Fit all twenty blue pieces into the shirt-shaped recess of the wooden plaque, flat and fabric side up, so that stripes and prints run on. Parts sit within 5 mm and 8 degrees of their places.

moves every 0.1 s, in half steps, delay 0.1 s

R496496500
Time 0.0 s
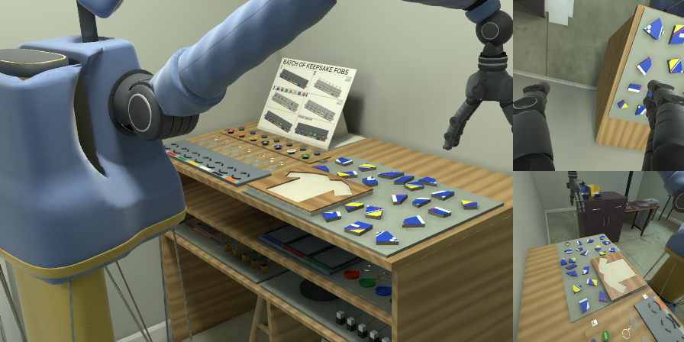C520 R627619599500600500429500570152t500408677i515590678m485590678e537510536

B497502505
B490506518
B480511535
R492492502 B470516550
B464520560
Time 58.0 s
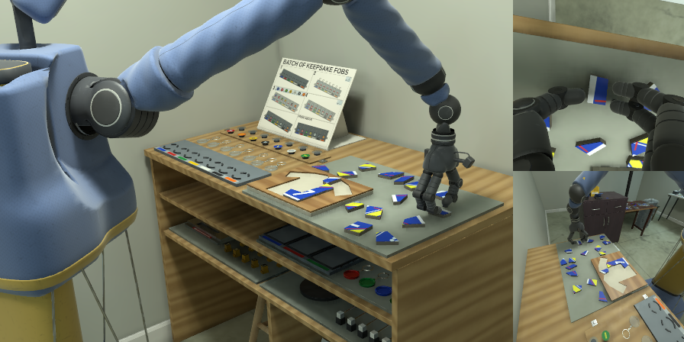C520 R612673641497600498425496434037t500469659i515529660m485529661e539519589

R496508500i500495500
Ri500495500m500494500
R497496499t500497500i500495500m500494500
Ri500495500m500498500
Rt500500499i500499499m500499499
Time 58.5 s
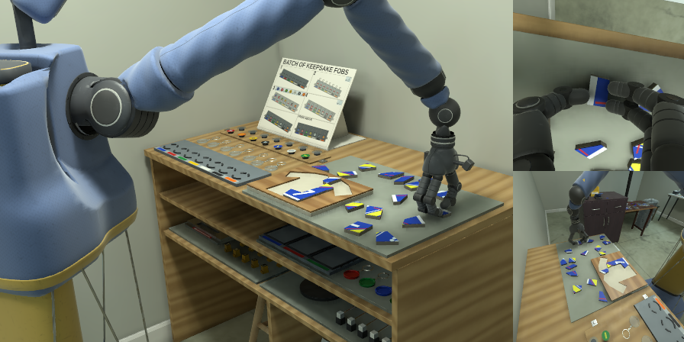C520 R611675641497600498425496434024t500474659i515521660m485520661e539520590

Rt500503499i500499499m500499499
Rt500504499m500498499
Rt500504499i500498499m500497499
Ri500497499
Rt500504498
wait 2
R497482499
R497466499
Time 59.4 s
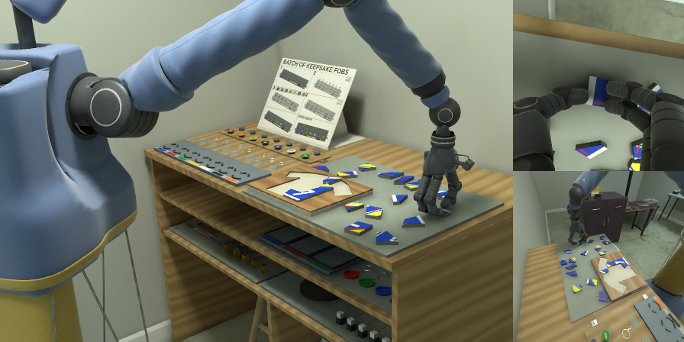C520 R612674641497600498425496435023t500475659i515520660m485520660e539519590

R492454502500504500500
R486452507500512500500
R467460519500532500500
R446472531499554498500
R431484541499570498500
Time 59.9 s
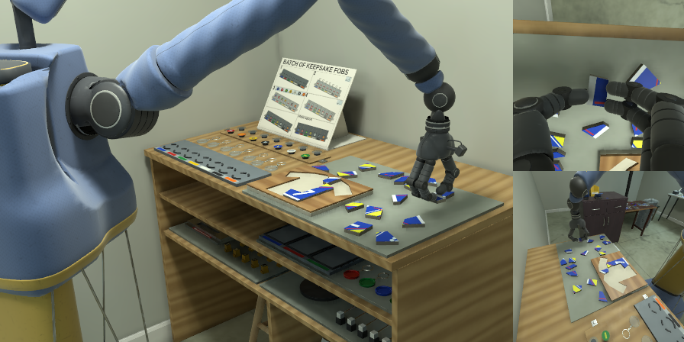C520 R605664645497600499411497454023t500475659i515520660m485520660e535515584

R423492547500580500500
R421496548500582500500e511534468
R422496550500582500500e513534476
R421496548500580500500
R418498547500580500500
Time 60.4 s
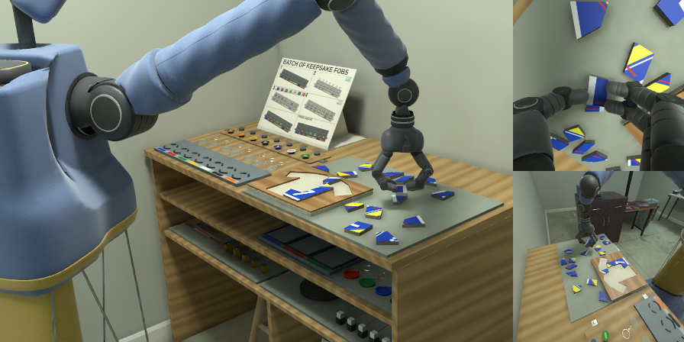C520 R587664657498600501402498519023t500475659i515520660m485520660e536520576

R422496545499580498500
R425496546498580501500
R425496546498578501500e520536508
R425500546498578501500e520530517
R426500544500576500500
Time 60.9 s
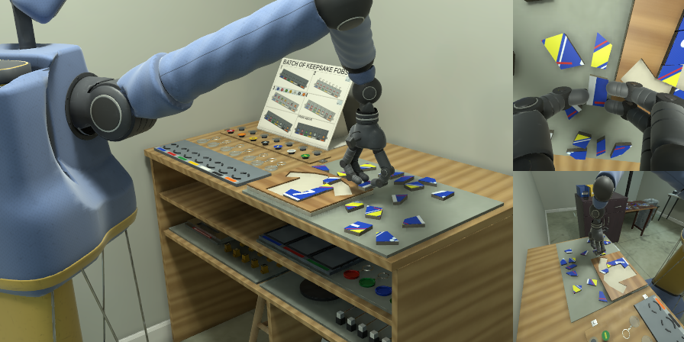C520 R567664669500600500440500580023t500475659i515520660m485520660e540529573

R435502539500566500500
R448506530500552500500
R467508519501532502500
R484510508501516502500
R494508501
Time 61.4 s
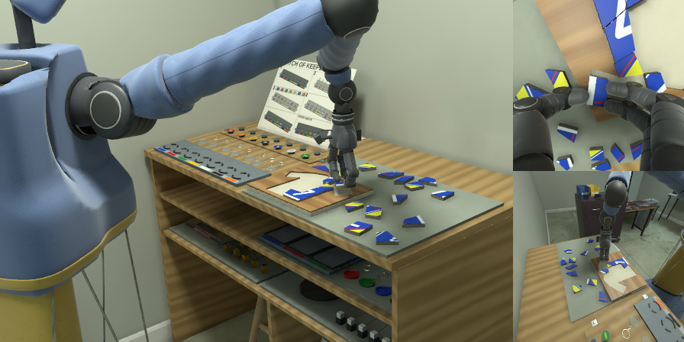C520 R554666677500600500484500599023t500475659i515520660m485520660e544535579

R496504500
hold
R497498499
hold
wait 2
R497500499500502500500m500496498
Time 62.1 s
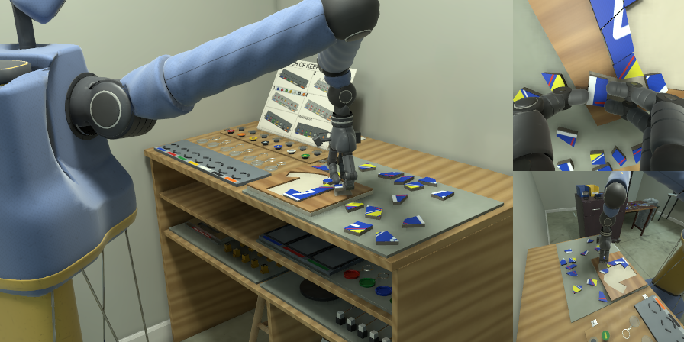C520 R554667678500600500484500599023t500475659i515520660m485520660e544536579

R497504499
R497506499
R497504499
R497504499
R497504499
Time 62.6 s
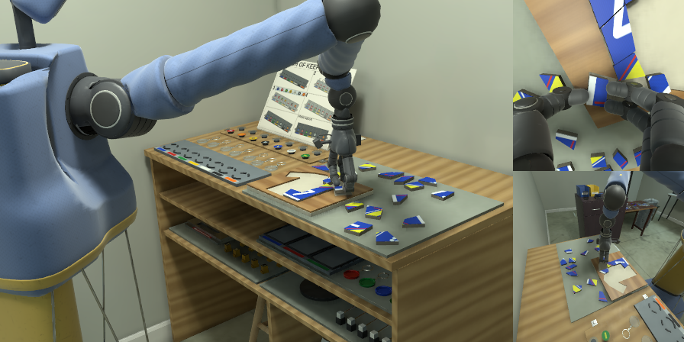C520 R554669678500600500485500599023t500475659i515520660m485520660e545537579

R497502499
R498500496500502500500
hold
R496498497
hold
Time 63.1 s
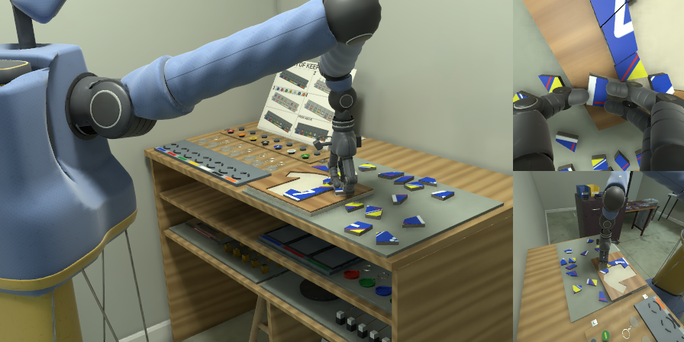C520 R554670677500600500486500599023t500475659i515520660m485520660e545537579

hold
Rt500503499i500498500m500497499
R497494499t500501500i500499500m500499500
R497486499t500499500i500501500m500501500
R498476501t500498500i500503500m500502500
R498470505502502499500t500496500i500504500m500504500
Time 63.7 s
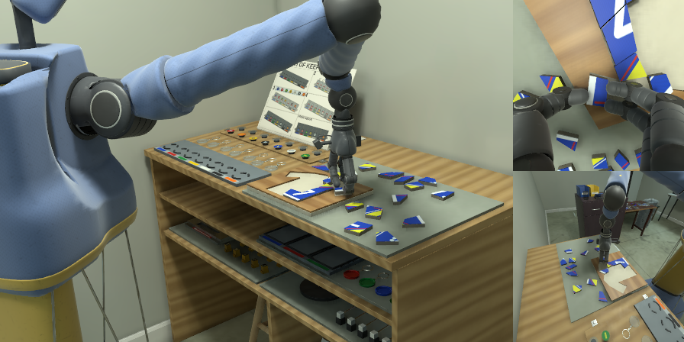C520 R554668677500600500486500599024t500474659i515521660m485521660e545536579

R496470515502506499500t500490500i500512500m500512500
R495474540503520501500t500487506i500518509m500519509
R496482569503532501500t500482516i500519516m500519516e507482559
R494490588504540500500t500486516e499454592
R494494597504544498500i500506507m500506507e498454599
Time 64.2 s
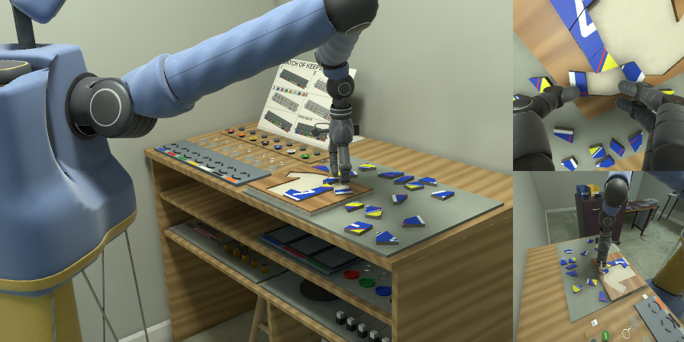C520 R554664688500600502503498600064t500456670i515542673m485542673e545533585

R493494602506548499500i500505503m500505503e502478595
R493496608508552498500t500499501
R495496612510552497500t500500499
R493496615507552496500
R494496614507552496500
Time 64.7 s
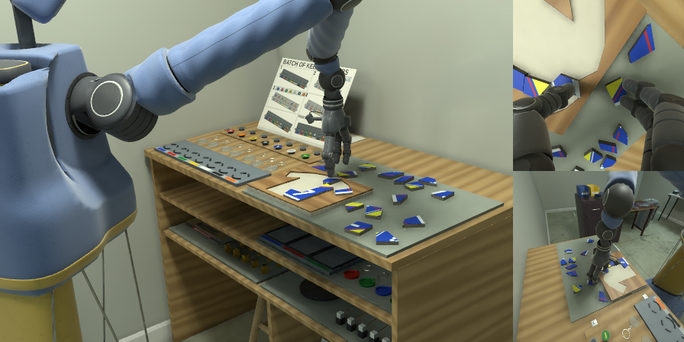C520 R553663720504600505551494586075t500451676i515548678m485548678e544524619

R492496614506552495500
R494500597506546495500e500522585
R496502578507536496500e502528566
R499506547505524497500e503522541
R496506524504512498500
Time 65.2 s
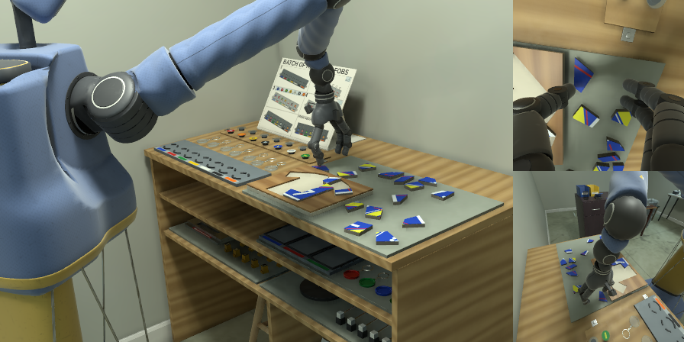C520 R552665743509599506578489562075t500451676i515548678m485548678e542526641

R497506508
hold
R497500499
hold
hold
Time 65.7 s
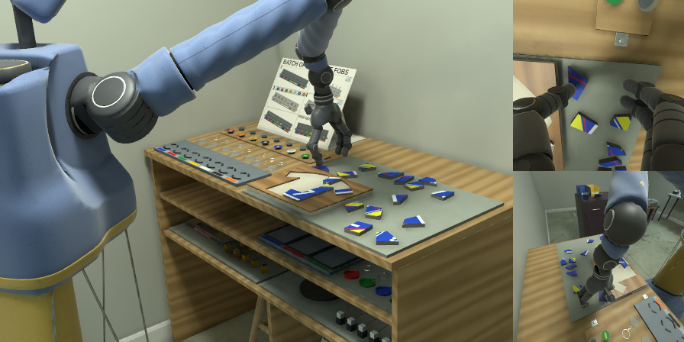C520 R552666745509599507579488560075t500451676i515548678m485548678e542527642

hold
R498502496
R498506496
R498508496
R500506500
R502502504
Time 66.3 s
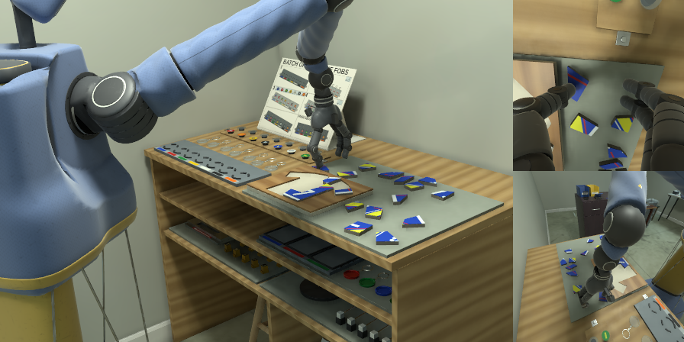C520 R552668744509599507579488560075t500451676i515548678m485548678e543528642

R505498506
R514498511
R521498516t500500501
R525498519
R523498520
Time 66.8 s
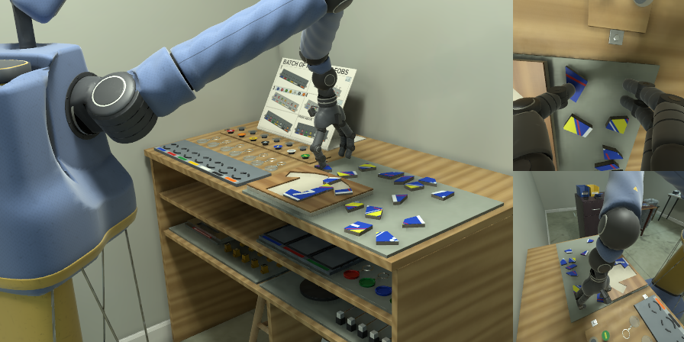C520 R556668747509599507579489560077t500449677i515548678m485548678e542529646

R519498515t500503500
R512498510
R504492503t500504500
R497484499
hold
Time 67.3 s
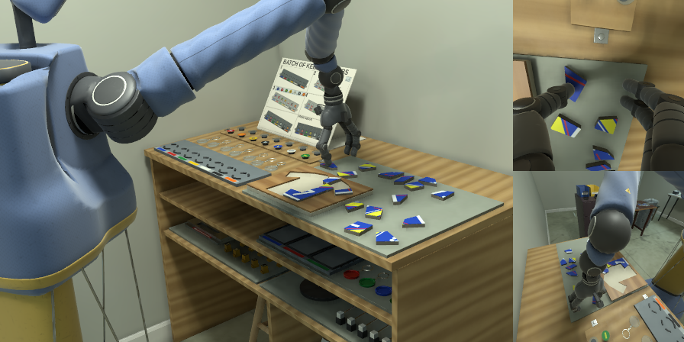C520 R560668750509599507579489560075t500451677i515548678m485548678e542529647

Rt500499500
R497496499
hold
R497494499t500504494i500494494m500494494
R497490499t500510489i500486483m500486483
R497484499t500512484i500487484m500487484
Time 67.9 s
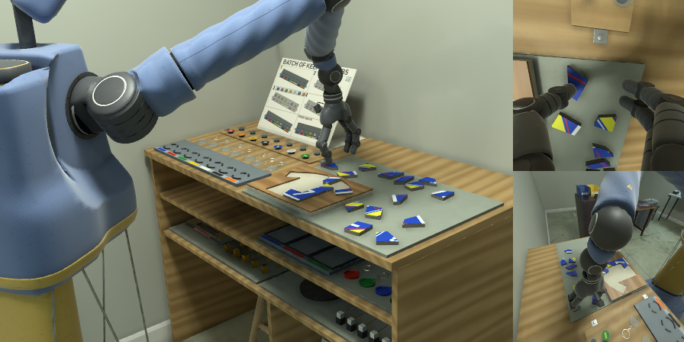C520 R559666750509599507579488560061t500456671i515540671m485540671e541528647

R497480499500496500500t500510489i500498497m500498497
R495480498500488500500t500502499i500502503m500502503
R494484496500468500500t500495504i500498497m500498497
R494488496500446500500t500498498i500496494m500497494
R494492496500426500500t500503494m500497495
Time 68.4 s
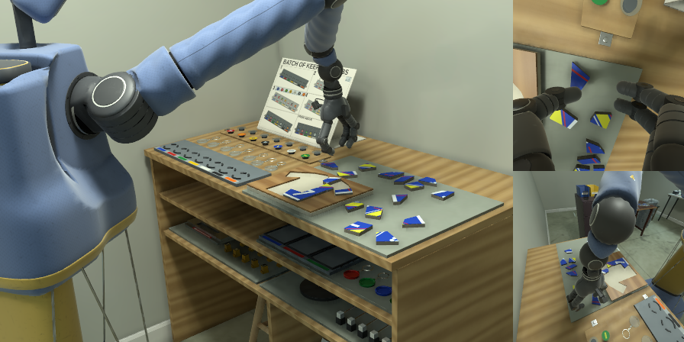C520 R559663750508599509568488573050t500461665i515534663m485534663e541526645

R491494496498416501500t500503497i500502500m500502500
R489496496498412501500t500503498i500499499m500499499
R490496498498410501500t500501501i500499500m500499500
R489496496498410501500t500500502i500497499m500497499
R491496496497412499500t500501499i500499500m500499500
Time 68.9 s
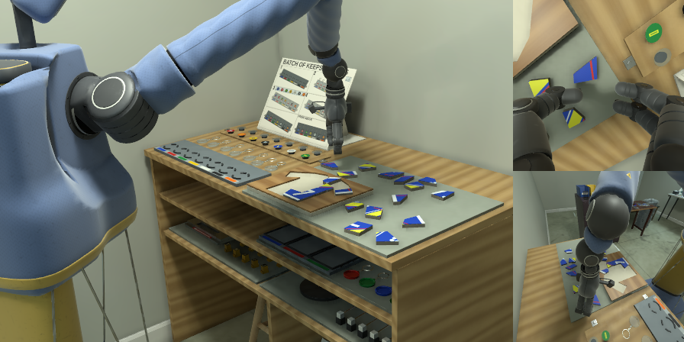C520 R557662749500600510496490599045t500465660i515533660m485533660e538521645

R491496496497412499500t500500499i500499500m500499500
R489496496497410499500t500501498i500501500
R487496497497410499500
R489496496499412498500e466474548
R489496496499412498500m500501500e470480544
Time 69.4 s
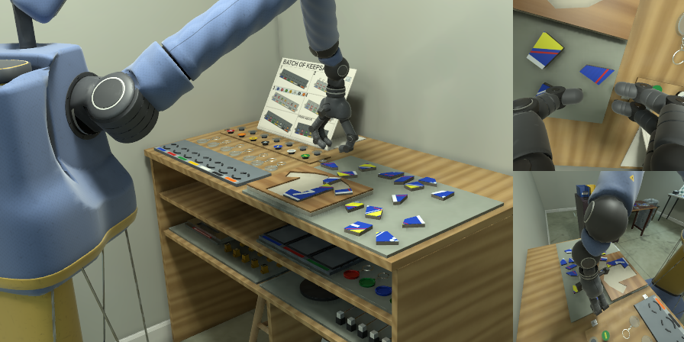C520 R554662748494600504419493558043t500466659i515532660m485531660e529512655

R489496496499414498500e487498529
R489496496499416498500e504514513
R492498497501416497500e513524505
R490500498501414497500e523534497
R487502497501414497500e531544491
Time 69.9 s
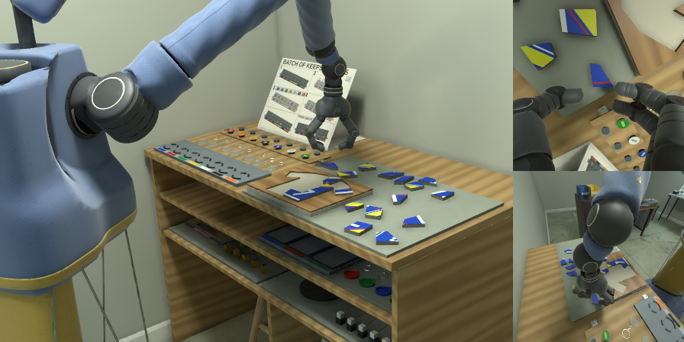C520 R553663748495600500401495490044t500466659i515533660m485532660e528512658

R489512496501426497500e534550492
R492524497499442498500e531552500
R493530499499462498500e522544509
R496532500500480500500
R497528499
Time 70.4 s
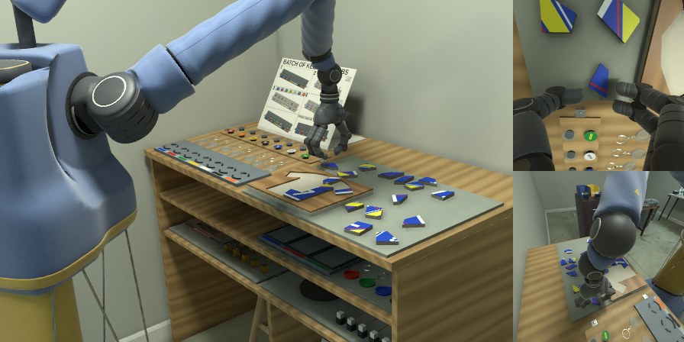C520 R551669747497600498420496440044t500466659i515533660m485532660e535522655

R497520499
R496508497
hold
hold
R497498499
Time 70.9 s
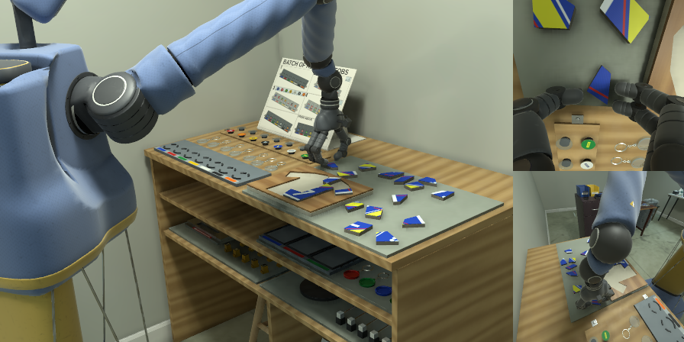C520 R551673747497600498421496439044t500466659i515533660m485532660e536524657

hold
hold
R497504499t500506500i500495500m500495500
R496512500502498499500
R497510499i500495500m500495500
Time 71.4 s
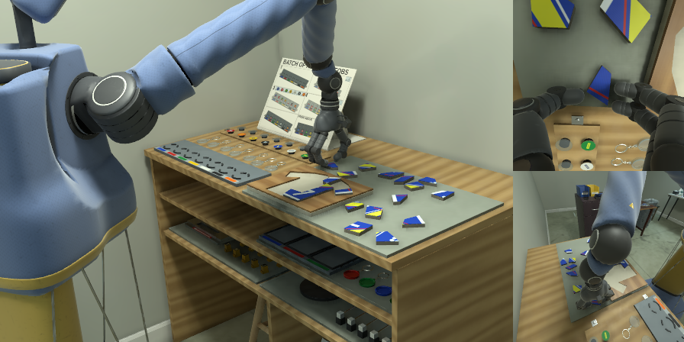C520 R551674747497600498421496439036t500471659i515529660m485529660e537525657

Rt500503500i500495500m500495500
Rt500502500i500495500m500495500
Rt500502500i500495500m500495500
Rt500499499i500499500m500500499
Rt500500498m500500499
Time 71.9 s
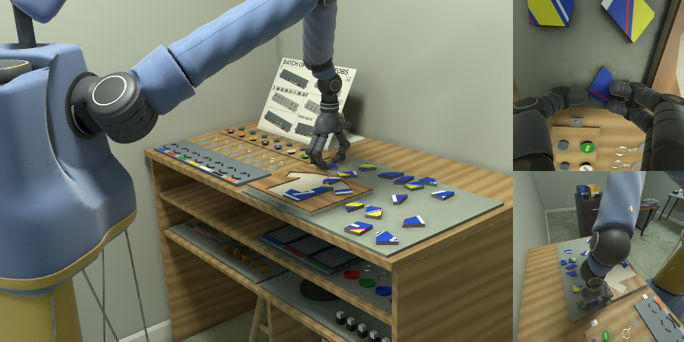C520 R551675747497600499421497439029t500473659i515524660m485524660e537526657

Rt500501498i500499499m500499499
Rt500503499i500498499m500497500
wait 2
R497482499
R497468499
R497456495499504498500i500497500m500497499
R497454481499514498500
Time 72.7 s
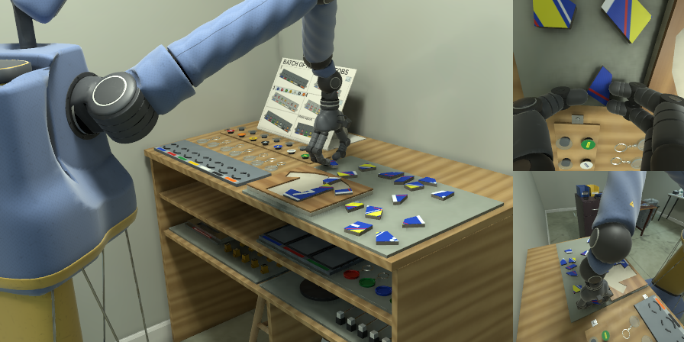C520 R551671747497600499421497439028t500473658i515524660m485524660e536523655

R500458451500536500500
R506470417500558500500
R510482390499578498500
R511492378499588498500
R508496373499594498500e539552358
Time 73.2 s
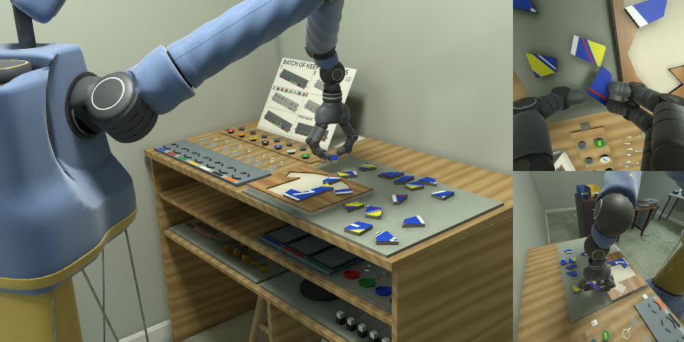C520 R553664728498600500401498483028t500473658i515524660m485523660e543524627

R508496373497594499500e533560359
R508498377497590499500
R508500386497584499500
R506502401495572498500
R505506420495560498500
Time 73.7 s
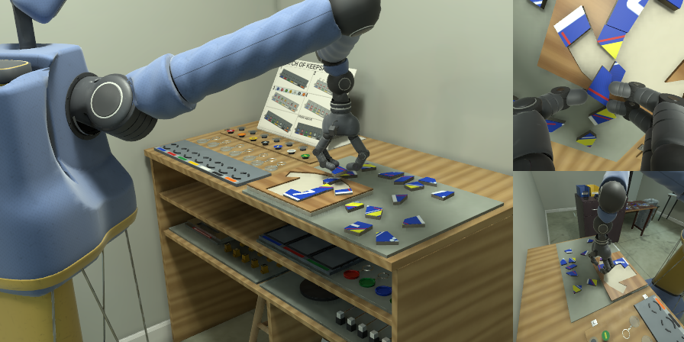C520 R556664696499600502420498560028t500473658i515524660m485523660e549541590

R503508447495540498500
R501510470497522499500e500512482
R499508489497508499500e497488504
R498504496e496480511
Re498486510
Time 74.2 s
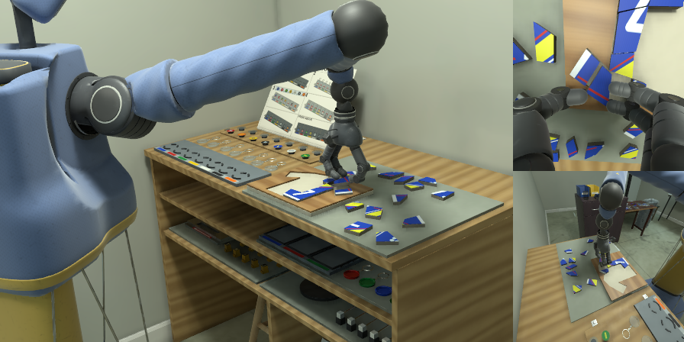C520 R557667687500600501439499579028t500473658i515524660m485523660e549545584

hold
R498498496
hold
hold
R497498499
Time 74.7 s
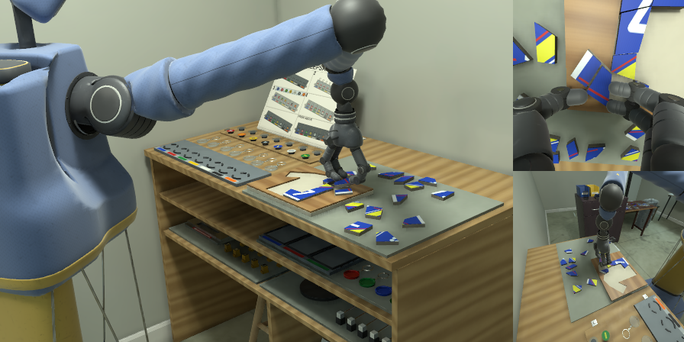C520 R557667686500600500438500579028t500473658i515524660m485523660e549543585

R496500497500502500500
R496504497
R497506499
R497506499
R497506499
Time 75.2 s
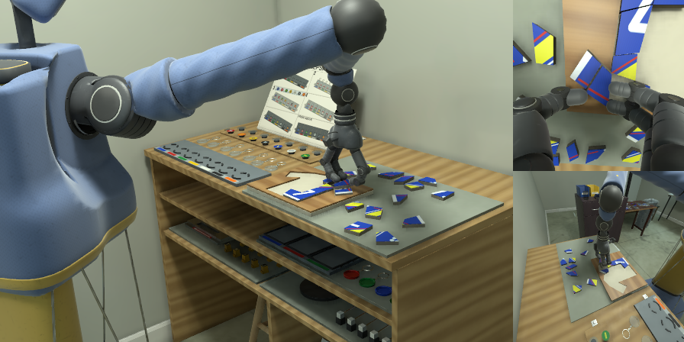C520 R557669686500600500439500579028t500473658i515524660m485523660e549544585

R496504497500502500500
R498502496500504500500
hold
hold
Rt500503499i500498499
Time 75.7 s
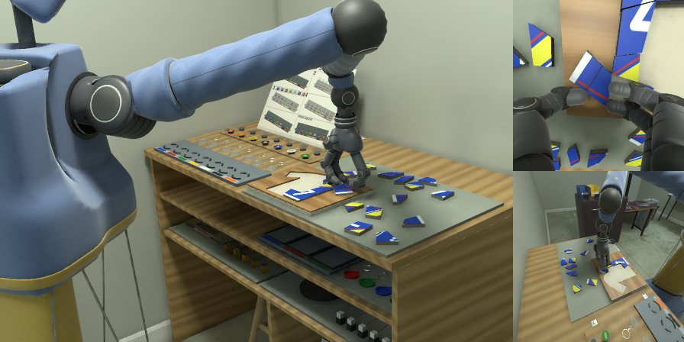C520 R557671686500600500441500580028t500473658i515524660m485523660e549544585

R497494499t500501500i500499500m500499500
R497488499t500499500i500501500m500501500
R496482497t500498500i500502500m500502500
R499480494500498500500t500496500i500504500m500504500
R500480487500494500500t500491501i500510500m500510500
R505484475502488499500t500493500e501540457
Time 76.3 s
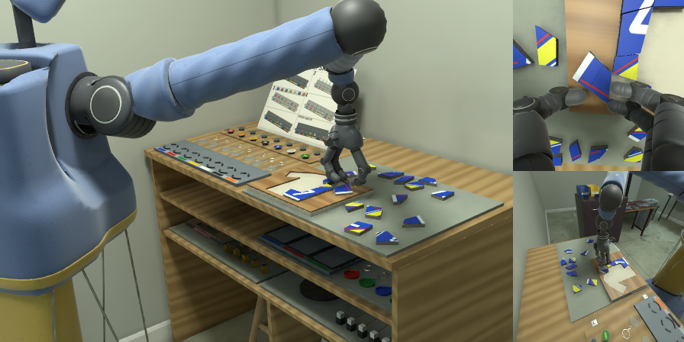C520 R557668685500600500440500580034t500470658i515526660m485526660e549544583

R511488463503482501500e501556448
R513494458501480502500e497542450
R512492461500478500500e491508464
R510494457497478499500e486480471
R511494454497478499500e480460474
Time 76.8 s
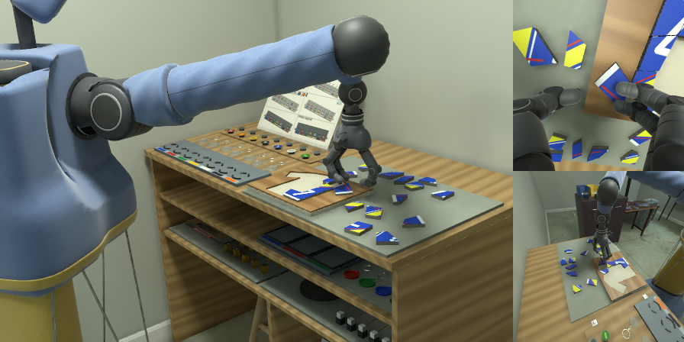C520 R561666674499600501425498566048t500464658i515534660m485534660e547550570

R512496452500476500500e475448477
R515498450501476502500e472440480
R520498437501470502500e469442473
R525500420501460502500e463448462
R526504418501460502500
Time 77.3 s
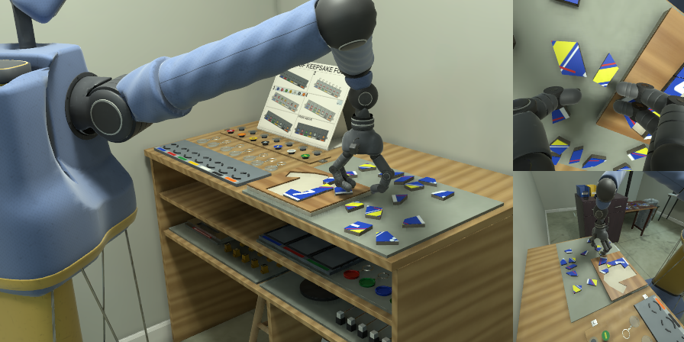C520 R566666658497600501410497543048t500464658i515534660m485534660e538535562

R521512429500466500500
R514520453500476500500
R505524475500486500500
R499522489
R498516496
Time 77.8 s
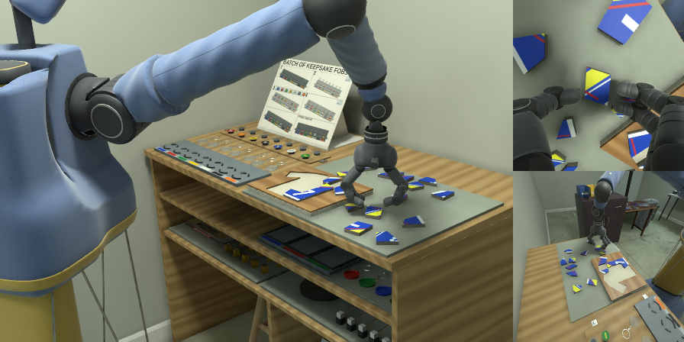C520 R570671647496600501403496525048t500464658i515534660m485534660e535531558

R497508499
hold
hold
Rm500499500
R496504500t500505501i500496500m500495500
R496510500500498500500
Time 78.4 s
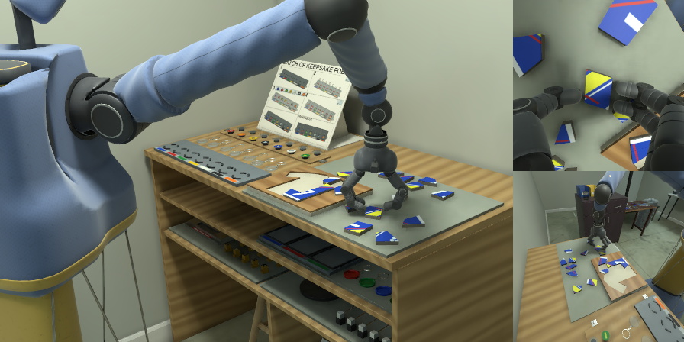C520 R570673647497600501403497525048t500464658i515534660m485534660e535532558

R496508500t500504500i500495500m500495500
R498500501t500506500i500495500m500495500
Rt500500499i500495500m500495500
R497496499t500499500i500495500m500495500
Rt500500499i500499499m500499499
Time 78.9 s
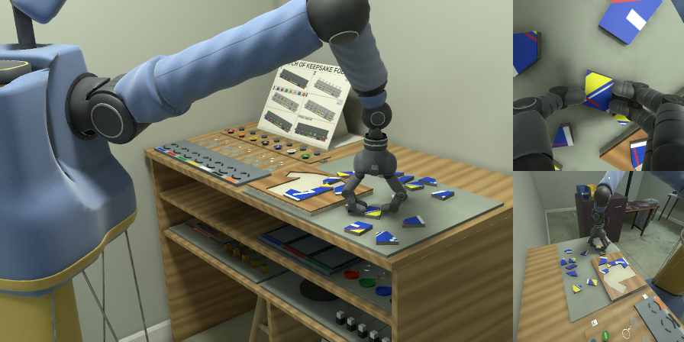C520 R570675647497600501403496524035t500470659i515528660m485527660e536534559

Rt500503499i500500499m500500499
Rt500504499i500500499m500500499
Rt500504499i500498499m500498499
hold
Ri500497499
R497494499
R497482499
R497468499
R496456504500502500500
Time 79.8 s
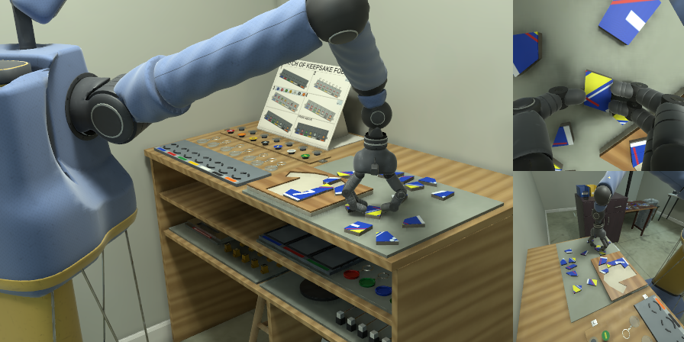C520 R570673647497600501403497524034t500470659i515526660m485526660e535532558

R491454513500506500500
R485460537500514500500
R476470559500524500500
R469486576499530498500
R466494584499532498500
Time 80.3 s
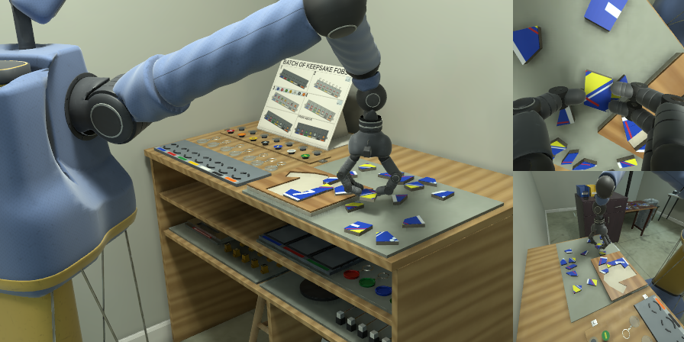C520 R567664655497600501406497534034t500470659i515526660m485526660e536532560

R469496576499530498500e541560542
R473496563500524500500e534552537
R476496555500522500500
R478496554501522497500
R476498555501522497500e507470559
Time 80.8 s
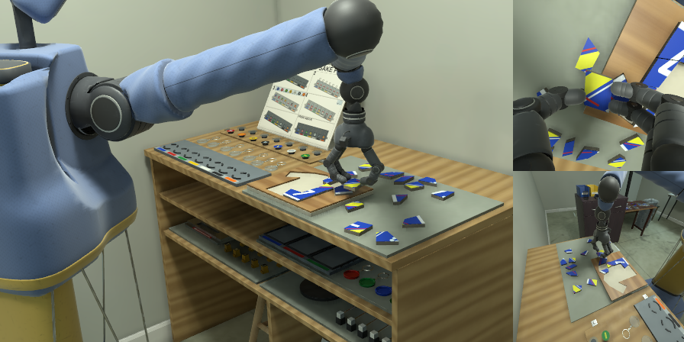C520 R560664673498600501418498557034t500470659i515526660m485526660e545543571

R476498555500522500500e497438575
R474496555500520500500e491430580
R477500556502520499500e494454574
R478504554502522499500
R483508538502516499500
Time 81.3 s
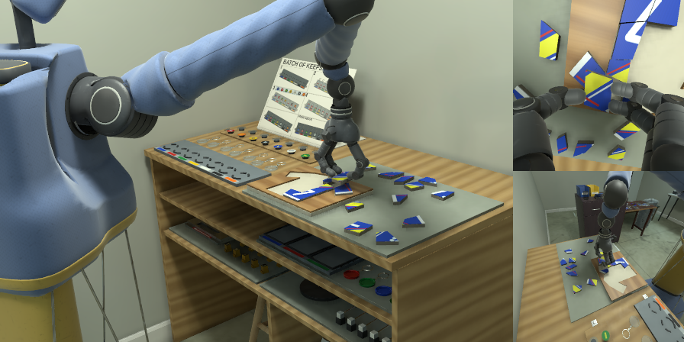C520 R553665690500600499432501574034t500470659i515526660m485526660e544528595

R490508521503508501500
R495506507
R497504499
hold
hold
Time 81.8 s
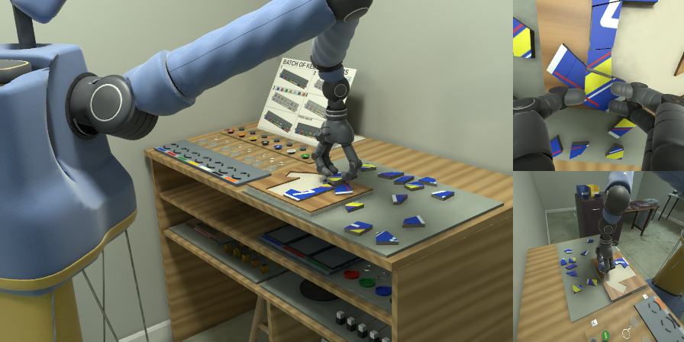C520 R552667694500600500437500578034t500470659i515526660m485526660e545528598

R497498499
R497500499
R496504497499502498500
R496504497
R497506499
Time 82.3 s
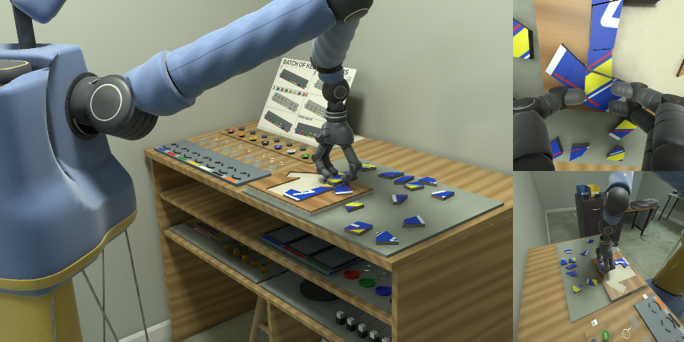C520 R552669694500600500437500578034t500470659i515526660m485526660e545529599

R498506501
R497506499
R497504499
hold
R497498499500502500500
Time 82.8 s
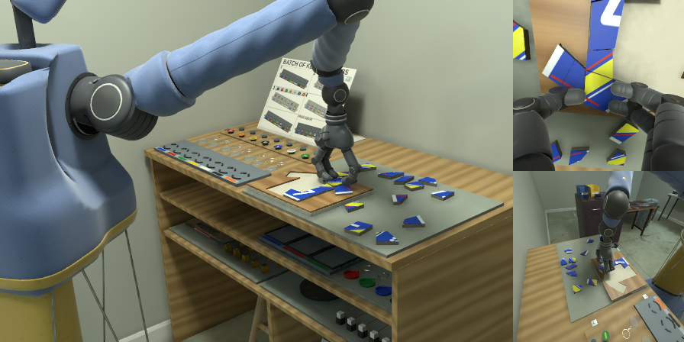C520 R552671694500600500437500578034t500470659i515526660m485526660e546530600

hold
hold
Rt500502499i500498499m500499500
R497494499t500501500i500499500
R497488499t500499500i500501500m500501500
R497484499500498500500t500497500i500503500m500503500
